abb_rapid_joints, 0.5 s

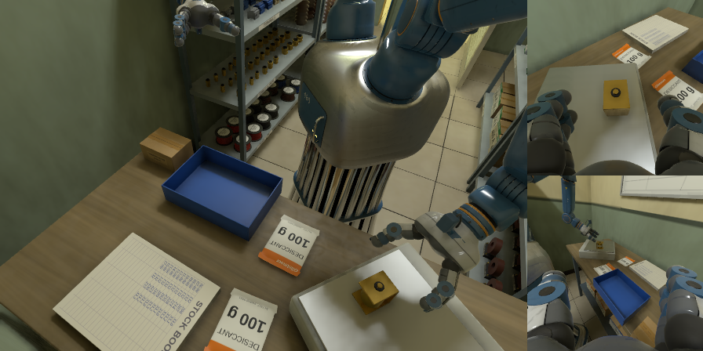R joints 23 43 10 100 50 75 -52, 459 -82 341, -10 98 -17, 99 11 5, 115, tips 0 -72 116, 15 70 117, -15 70 117. L joints 61 35 -30 125 105 67 -82, 232 540 171, 81 12 -58, 15 -99 0, 102, tips 0 64 117, 15 -61 118, -15 -61 118. Torso joints 338. Camera 548 698 660, -21 -64 -74, -96 28 3
T_ROB_R: MoveAbsJ [23.3,43.0,10.2,99.6,49.8,75.0,-52.1], vmax, fine, tool0;
T_ROB_R: g_MoveTo 114.6;
T_ROB_R: Set_thumb [0.0,-71.6,115.8];
T_ROB_R: Set_index [15.2,70.4,117.4];
T_ROB_R: Set_middle [-15.2,70.4,117.4];
T_ROB_L: MoveAbsJ [60.8,35.2,-29.6,124.7,105.0,67.5,-82.2], vmax, fine, tool0;
T_ROB_L: g_MoveTo 102.4;
T_ROB_L: Set_thumb [0.0,63.5,116.5];
T_ROB_L: Set_index [15.2,-61.5,118.0];
T_ROB_L: Set_middle [-15.2,-61.5,117.9];
Set_torso [338.0];

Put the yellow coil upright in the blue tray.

T_ROB_L: MoveAbsJ [59.7,44.5,-25.5,118.0,112.5,66.0,-83.6], vmax, fine, tool0;
T_ROB_L: g_MoveTo 78.7;
T_ROB_L: Set_thumb [0.0,49.6,115.8];
T_ROB_L: Set_index [15.2,-49.6,117.5];
T_ROB_L: Set_middle [-15.2,-49.6,117.5];
